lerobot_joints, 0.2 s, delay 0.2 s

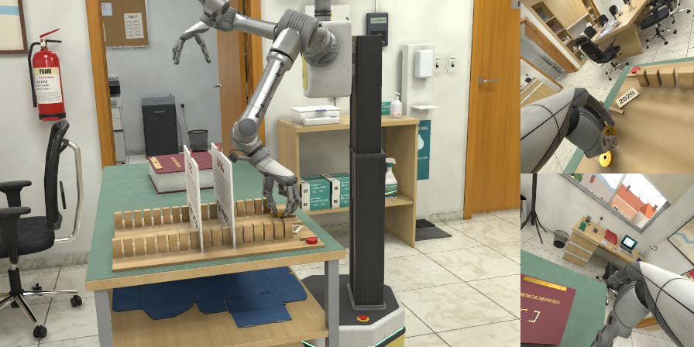R joints 101 32 -61 96 -111 99 -98, 558 77 1283, 0 0 -100, 100 0 0, 104, tips 9 -10 133, 25 112 135, 7 113 135, -11 113 131. L joints 57 96 -122 72 -77 61 -36, 228 765 886, 0 0 -100, 94 -34 0, 15, tips 16 -34 134, 25 -66 135, 6 -66 135, -11 -44 63. Torso joints 830. Base. Camera 212 2231 1333, 5 -97 -23, -100 -4 -3
{"right_j1.pos": 101.4, "right_j2.pos": 32.0, "right_j3.pos": -61.3, "right_j4.pos": 96.2, "right_j5.pos": -110.8, "right_j6.pos": 98.9, "right_j7.pos": -98.5, "right_grip.pos": 100, "right_thumb_x.pos": 8.8, "right_thumb_y.pos": -10.0, "right_thumb_z.pos": 133.1, "right_index_x.pos": 24.9, "right_index_y.pos": 112.2, "right_index_z.pos": 134.9, "right_middle_x.pos": 6.5, "right_middle_y.pos": 112.7, "right_middle_z.pos": 135.3, "right_ring_x.pos": -11.4, "right_ring_y.pos": 113.1, "right_ring_z.pos": 131.3, "left_j1.pos": 56.8, "left_j2.pos": 95.6, "left_j3.pos": -122.2, "left_j4.pos": 72.1, "left_j5.pos": -76.9, "left_j6.pos": 61.1, "left_j7.pos": -36.3, "left_grip.pos": 15, "left_thumb_x.pos": 15.9, "left_thumb_y.pos": -34.3, "left_thumb_z.pos": 133.7, "left_index_x.pos": 25.3, "left_index_y.pos": -65.8, "left_index_z.pos": 135.0, "left_middle_x.pos": 6.0, "left_middle_y.pos": -66.0, "left_middle_z.pos": 134.8, "left_ring_x.pos": -10.6, "left_ring_y.pos": -44.3, "left_ring_z.pos": 63.2, "t1.pos": 830.1, "forward.pos": 0.0, "left.pos": 0.0, "turn_left.pos": 0.0}

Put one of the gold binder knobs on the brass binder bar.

{"right_j1.pos": 101.3, "right_j2.pos": 32.0, "right_j3.pos": -61.3, "right_j4.pos": 96.1, "right_j5.pos": -110.8, "right_j6.pos": 98.9, "right_j7.pos": -98.5, "right_grip.pos": 100, "right_thumb_x.pos": 8.8, "right_thumb_y.pos": -9.9, "right_thumb_z.pos": 133.1, "right_index_x.pos": 24.9, "right_index_y.pos": 112.2, "right_index_z.pos": 134.9, "right_middle_x.pos": 6.5, "right_middle_y.pos": 112.7, "right_middle_z.pos": 135.4, "right_ring_x.pos": -11.4, "right_ring_y.pos": 113.0, "right_ring_z.pos": 131.4, "left_j1.pos": 66.5, "left_j2.pos": 106.3, "left_j3.pos": -117.8, "left_j4.pos": 88.3, "left_j5.pos": -91.2, "left_j6.pos": 70.9, "left_j7.pos": -32.2, "left_grip.pos": 0, "left_thumb_x.pos": 16.9, "left_thumb_y.pos": -54.3, "left_thumb_z.pos": 127.8, "left_index_x.pos": 23.4, "left_index_y.pos": -55.4, "left_index_z.pos": 131.3, "left_middle_x.pos": 5.9, "left_middle_y.pos": -56.5, "left_middle_z.pos": 130.3, "left_ring_x.pos": -10.5, "left_ring_y.pos": -44.7, "left_ring_z.pos": 61.2, "t1.pos": 830.0, "forward.pos": 0.0, "left.pos": 0.1, "turn_left.pos": 0.0}
